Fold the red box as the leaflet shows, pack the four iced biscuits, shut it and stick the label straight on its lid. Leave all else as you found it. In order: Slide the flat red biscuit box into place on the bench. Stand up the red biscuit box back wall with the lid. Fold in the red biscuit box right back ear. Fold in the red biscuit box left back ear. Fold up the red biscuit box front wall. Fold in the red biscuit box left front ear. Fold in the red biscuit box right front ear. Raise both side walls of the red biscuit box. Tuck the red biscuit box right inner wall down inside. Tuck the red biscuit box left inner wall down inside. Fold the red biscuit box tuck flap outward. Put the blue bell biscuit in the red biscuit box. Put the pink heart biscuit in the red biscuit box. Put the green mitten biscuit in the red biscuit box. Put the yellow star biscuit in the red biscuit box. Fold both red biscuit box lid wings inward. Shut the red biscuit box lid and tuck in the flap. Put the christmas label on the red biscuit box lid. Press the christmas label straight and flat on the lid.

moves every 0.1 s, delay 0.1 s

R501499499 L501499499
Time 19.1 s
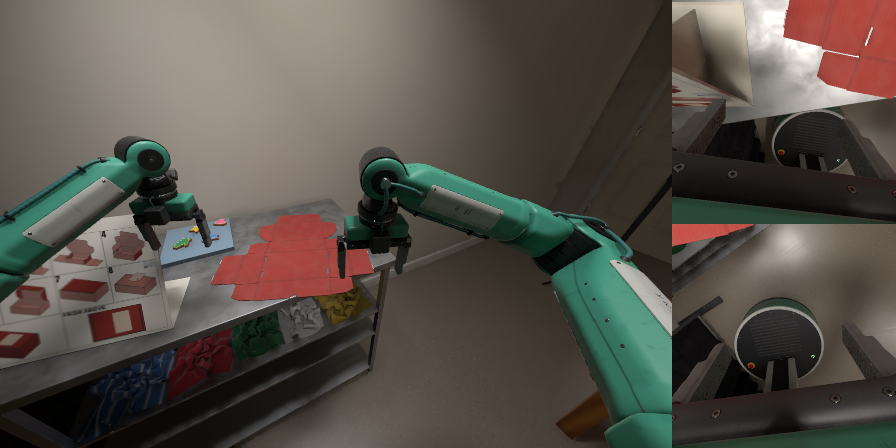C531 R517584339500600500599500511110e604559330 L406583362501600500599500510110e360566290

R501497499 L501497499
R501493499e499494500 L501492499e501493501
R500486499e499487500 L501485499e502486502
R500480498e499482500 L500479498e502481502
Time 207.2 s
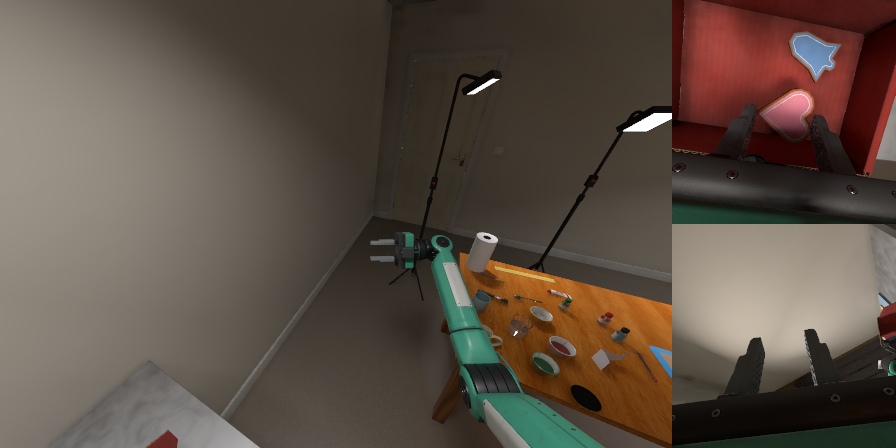C531 R527612393400501496503590457040e580635306 L409706255477597512546500589054e457637163

L500528498
L500517499500500500515
L500508499500500500510
hold
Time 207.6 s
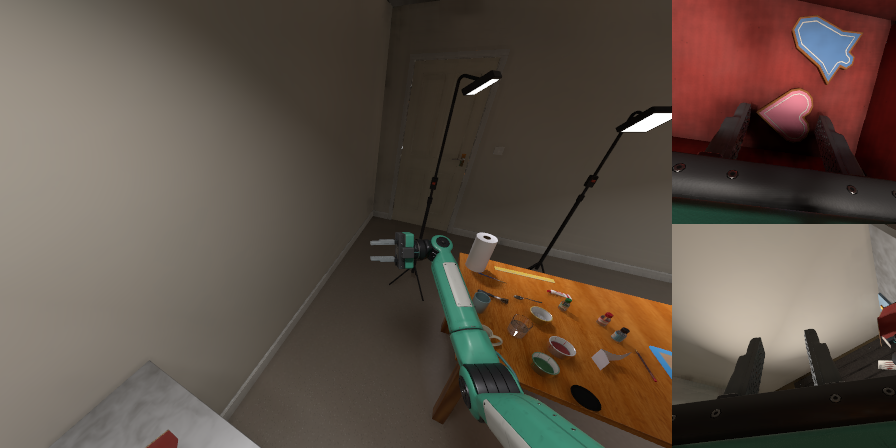C531 R527612393400501496503590457040e580635306 L409719255477597512546500589068e457639166

hold
L499500499
hold
hold
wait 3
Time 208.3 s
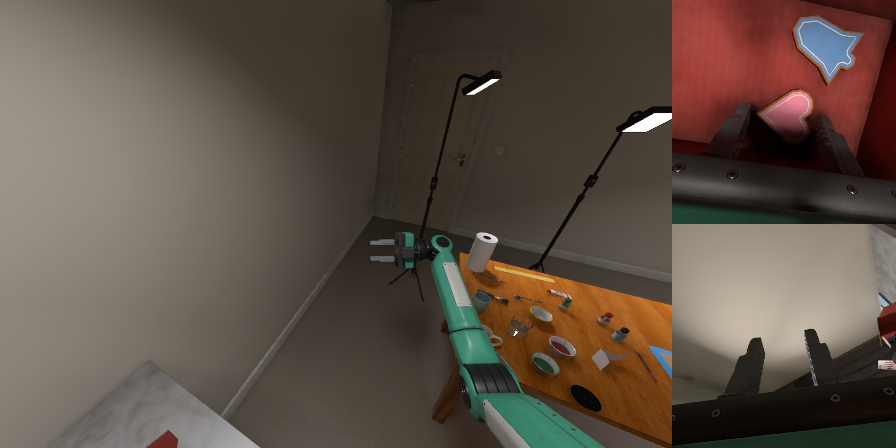C531 R527612393400501496503590457040e580635306 L409719255477597512546500589064e456639166

L499500499
L498500499
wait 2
L500500499
L500498499
L501480499
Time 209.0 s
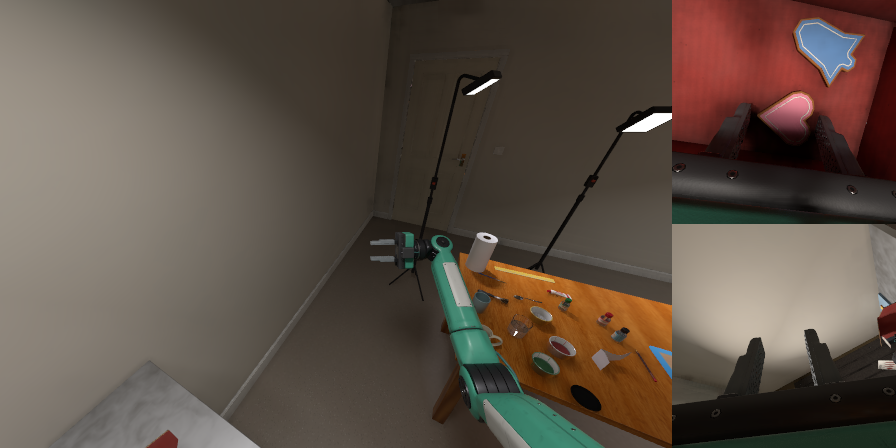C531 R527612393400501496503590457040e580635306 L408719255477597512546500589064e456639166

L501459498
L500450493500499499500
L496452486500498499506e500488485
L487466474501495499500e498482479
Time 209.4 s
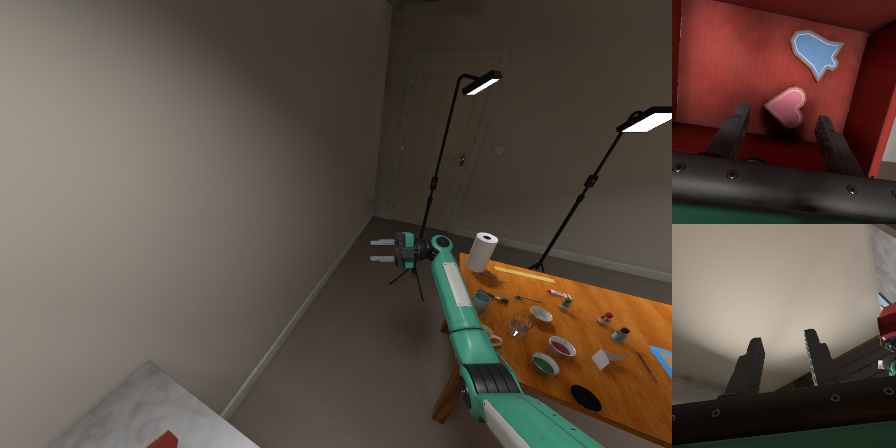C531 R527612393400501496503590457040e580635306 L409705254478597512546499589064e458636163

L479482461502491498500e498476475
L474490455501489498500
L471494455501489499500
L468496458501489499500
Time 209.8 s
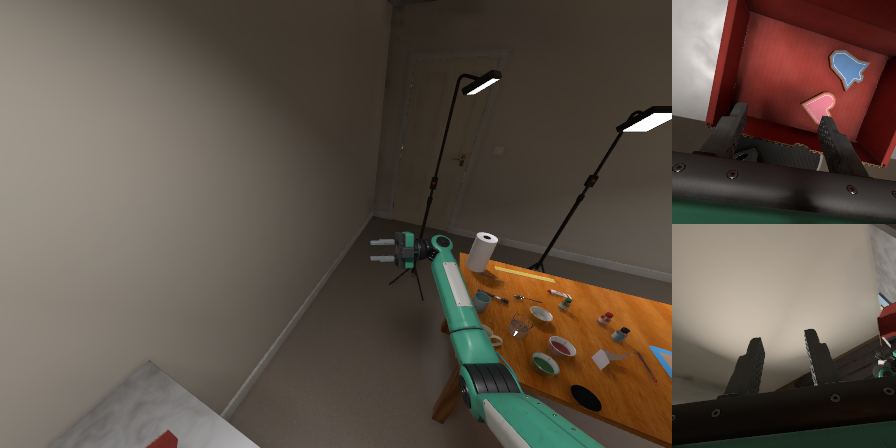C531 R527612393400501496503590458040e580635306 L401694239479597511535497593070e457626153

L465498460501488498503
L462500463501486499500
L459501465501485499505e492498498
L457503468501485499500e491507503
